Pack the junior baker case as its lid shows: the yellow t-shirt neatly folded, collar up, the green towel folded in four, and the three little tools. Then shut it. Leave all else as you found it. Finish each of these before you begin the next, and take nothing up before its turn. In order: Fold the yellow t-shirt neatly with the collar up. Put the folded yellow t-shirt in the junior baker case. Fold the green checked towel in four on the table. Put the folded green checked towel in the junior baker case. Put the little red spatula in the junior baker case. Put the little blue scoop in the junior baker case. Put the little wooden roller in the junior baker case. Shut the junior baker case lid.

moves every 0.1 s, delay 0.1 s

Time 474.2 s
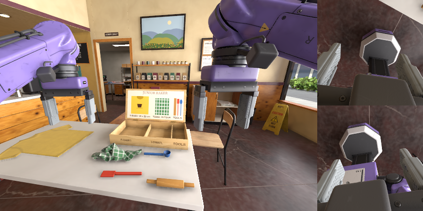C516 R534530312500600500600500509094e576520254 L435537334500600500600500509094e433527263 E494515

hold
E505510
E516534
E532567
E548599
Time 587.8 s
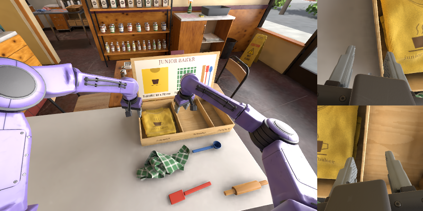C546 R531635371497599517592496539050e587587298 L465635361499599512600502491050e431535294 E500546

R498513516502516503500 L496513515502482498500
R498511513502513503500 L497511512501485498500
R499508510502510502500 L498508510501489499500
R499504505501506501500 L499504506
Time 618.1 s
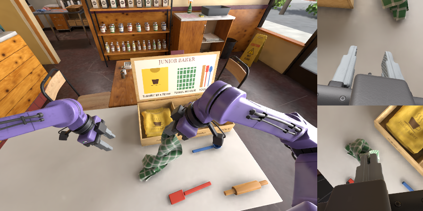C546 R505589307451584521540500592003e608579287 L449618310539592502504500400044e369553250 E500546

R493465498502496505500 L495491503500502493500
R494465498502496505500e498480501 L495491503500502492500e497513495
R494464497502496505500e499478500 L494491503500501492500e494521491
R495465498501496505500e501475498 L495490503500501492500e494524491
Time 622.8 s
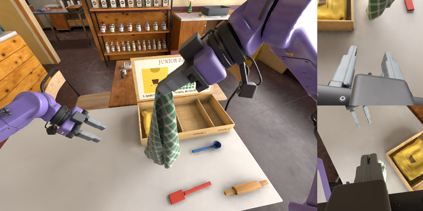C546 R500544305432571517524500597003e605554286 L443606313568573497496500400044e364572243 E500546

L519498508497505488500e504478517
L523498510497506486500e507476524
L525497511497507484500e509478528
L526497512497507483500
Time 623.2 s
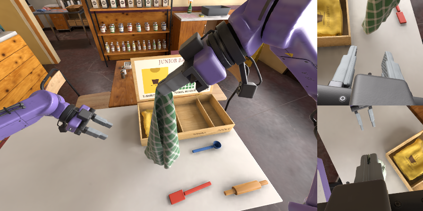C546 R500544305432571517524500597003e605554286 L451606316579561489488497401044e366563250 E500546

L527497512497507483500
L527497512497507483500
L527497511497508483500
L526497511497508483500
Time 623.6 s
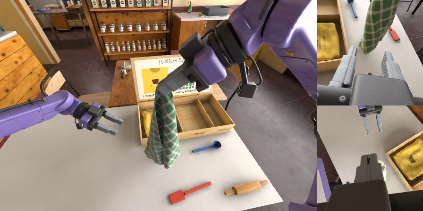C546 R500544305432571517524500597003e605554286 L460605320587545480479496402044e370559259 E500546

L526497511496507482500
L527497511496507482500
L527497511496507482500
L526497511497506484500
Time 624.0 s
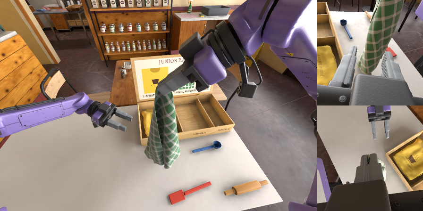C546 R500544305432571517524500597003e605554286 L470604324592522468467497406044e379561276 E500546

L523497510497506485500
L519497508498505488500
L514498506498504490500
L509499503
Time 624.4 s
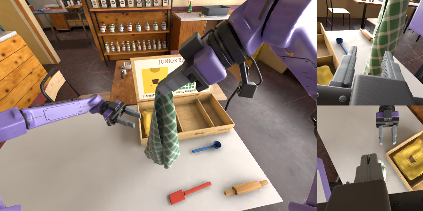C546 R500544305432571517524500597003e604554285 L478603327592506461460500408044e385566285 E500546

hold
L501499500
hold
hold
R500500500500498502500 L500501501
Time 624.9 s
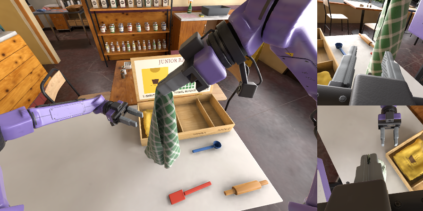C546 R500544305432571517524500597003e605554286 L479603328592504460460500408044e386566286 E500546

R500500500501496505500 L500503501
R500500500501493507500e509512497 L500505502500501500500
R501500500501491509500e510512495 L500506502500502500500
R501499500500489511500e513512492 L500507503
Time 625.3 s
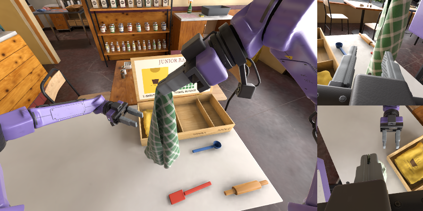C546 R500544305427567514519500598003e607558285 L479604328591504460460500409044e387567287 E500546

R500500500500488512500e513514492 L500508502500502500500
R500500500500488512500e512513492 L500508503
R500500500501488512500e510513493 L501508503500502500500
R500499500501489512500 L500508503
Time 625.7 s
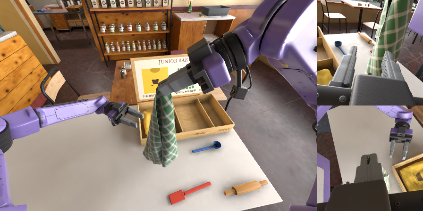C546 R500545305417556502504502600003e611563282 L479607329590504458458500409044e389569289 E500546

R500499500501490511500e506512496 L500507503500502500500
R500500500500491509500 L500506502
R500500500500493507500e504506497 L500504501
hold
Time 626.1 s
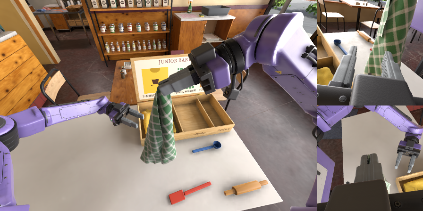C546 R500544305411545492492500600003e613567281 L479609330590504456456500410044e391570290 E500546

hold
L500500500
hold
hold
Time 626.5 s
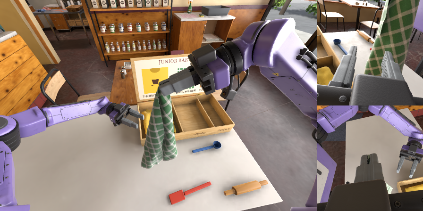C546 R500544305410542491490500599003e613567281 L479610330590504456456500410044e391570290 E500546

hold
hold
hold
hold
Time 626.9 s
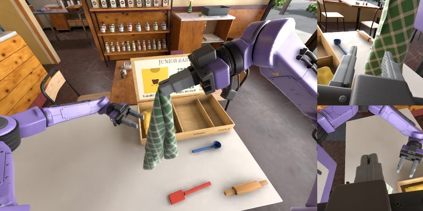C546 R500544305410542491490500599003e613567281 L479610330590504456456500410044e391570290 E500546

hold
hold
hold
hold
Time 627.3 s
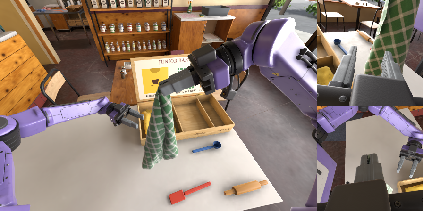C546 R500544305410542491490500599003e613567281 L479610330590504456456500410044e391570290 E500546

hold
hold
hold
hold
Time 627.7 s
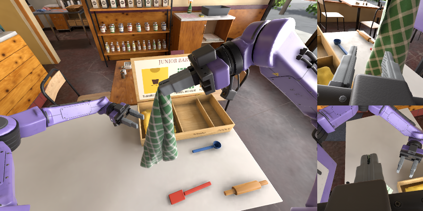C546 R500544305410542491490500599003e613567281 L479610330590504456456500410044e391570290 E500546

hold
hold
hold
hold
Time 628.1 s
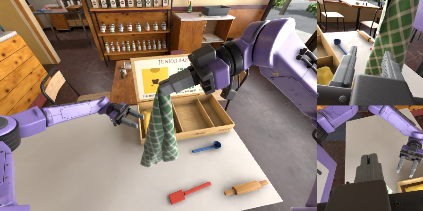C546 R500544305410542491490500599003e613567281 L479610330590504456456500410044e391570290 E500546

hold
hold
hold
hold
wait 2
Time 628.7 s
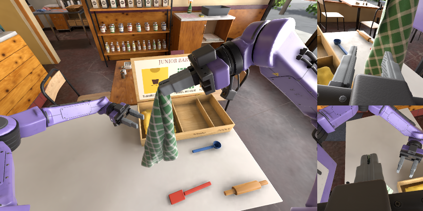C546 R500544305410542491490500599003e613567281 L479610330590504456456500410044e391570290 E500546

hold
hold
hold
hold
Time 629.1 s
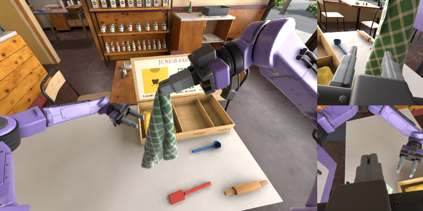C546 R500544305410542491490500599003e613567281 L479610330590504456456500410044e391570290 E500546

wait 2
R500500499500498501500
R500500499500495501500
R501500499499492502500
R501500500498490502500
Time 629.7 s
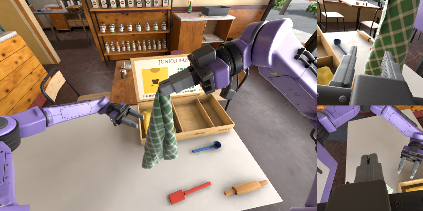C546 R500544305410541486485500599003e612568282 L479610330590504456456500410044e391570290 E500546

R501500499498488503500
R500500499499487503500
R500500499499486503500
R500499499499486503500
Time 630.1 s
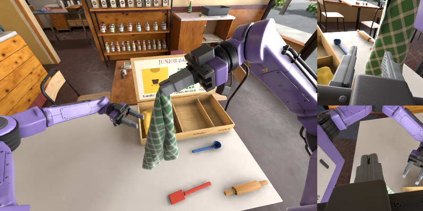C546 R500544305412538472470501595003e609570285 L479610330590504456456500410044e391570290 E500546

R501500499498486502500
R501500499498486502500
R501500498498486503500e484508513
R500500499498487503500
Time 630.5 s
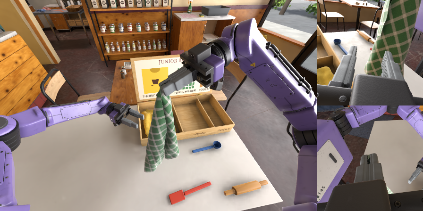C546 R501544304417534456453502588003e604572290 L479610330590504456456500410044e391570290 E500546

R500500499498487503500
R500500499498487503500
R500500498498486503500
R501500499499486503500
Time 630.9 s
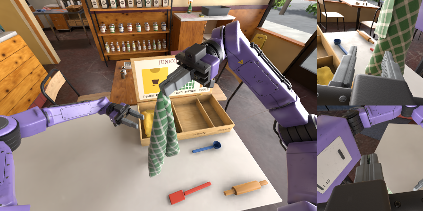C546 R501545304424530442440502580003e598574294 L479610330590504456456500410044e391570290 E500546

R501500499499486503500
R501500499499486503500
R500500498498487502500
R500500499498488502500
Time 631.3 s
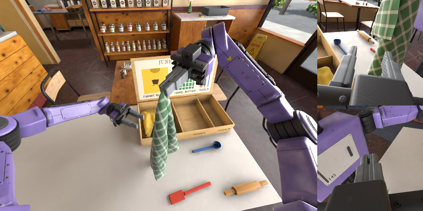C546 R501545304435527429427500568003e592574297 L479610330590504456456500410044e391570290 E500546

R500500499499490502500
R500499499499493502500
R500499499500496501500
hold
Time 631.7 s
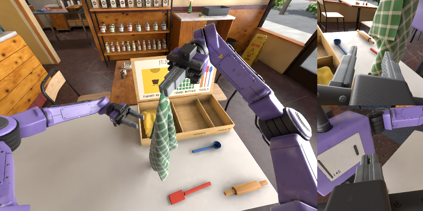C546 R501545304441524423420500561003e588574299 L479610330590504456456500410044e391570290 E500546

hold
hold
hold
hold
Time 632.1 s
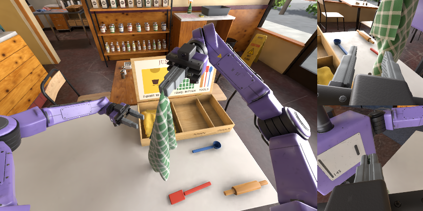C546 R501545304442524423420500560003e588574299 L479610330590504456456500410044e391570290 E500546

hold
hold
hold
hold
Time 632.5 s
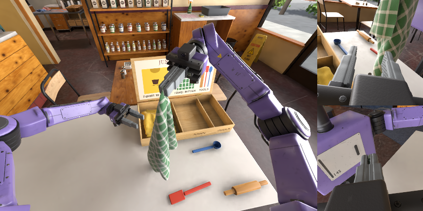C546 R501545304442524423420500560003e588574299 L479610330590504456456500410044e391570290 E500546

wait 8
R500499500 L500498500
R500494500e498497501 L500494500e500495500
R500487500e498490501 L500487500e500488500
R500479499e499481501 L500479500e500481500
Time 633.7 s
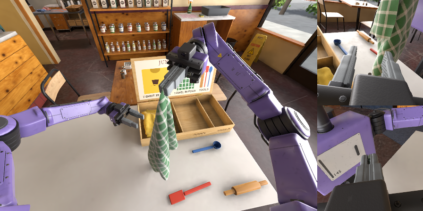C546 R501544304442524423420500560003e588574299 L479609330590504456456500410044e391570290 E500546

R500472499e499475500 L500472499e498475499
R500469499e499472500 L500470499e499473499
R500473499e499474500 L500473499e499475499
R500479500e500479500 L500479500e500480500
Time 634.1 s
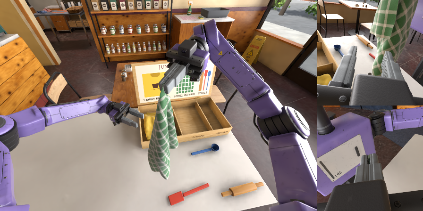C546 R501542304442525423420500560003e587573300 L479608330590504456456500410044e390569290 E500546

R500481500e500481500 L500481500e500481501
R500478500e500478500 L500478500e500478501
R500474499e500474500 L500474500e500474500
R500475499e500474500 L500475500e501474501
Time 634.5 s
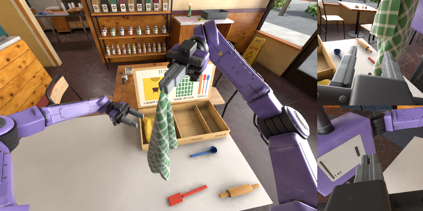C546 R501543303442524423420500560003e587573299 L479608330590504456456500410044e390570290 E500546

R500473500e500474500 L500473499e501473501
R500476500e500475500 L500476500e500475500
R501474500e500474500 L500474500e499474500
R500474500e500474500 L500475500e500475500
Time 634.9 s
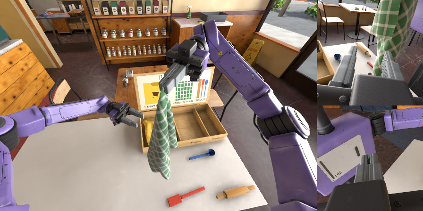C546 R501543303442524423420500560003e587573299 L479608330590504456456500410044e390570290 E500546

R500476500e500475500 L500476500e501475501
R500482500e501480500 L500482499e502479502
Re501489500 L500490500
hold
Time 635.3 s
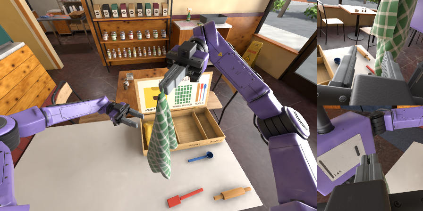C546 R501544304442525423420500560003e588574300 L479609330590504456456500410044e391570290 E500546

hold
R500499500
hold
hold
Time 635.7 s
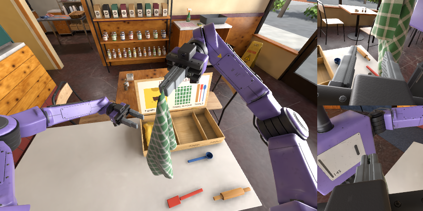C546 R501544304442525423420500560003e588574299 L479610330590504456456500410044e391570290 E500546

hold
hold
L501500500500500500536
L502502499499501498500
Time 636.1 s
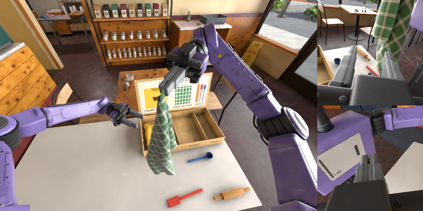C546 R501544304442524423420500560003e588574299 L479610330590504456456500410049e391570290 E500546

L505504499497502496500
L508507498495503492500
L511509498494503490500
L513511498493503488500
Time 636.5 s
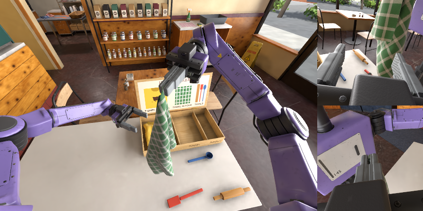C546 R501544304442525423420500560003e588574299 L481612330588495453453499412080e394575293 E500546

L514512498492504487500
L515513497492504487500
L515513497492504487500
L515512497492504487500
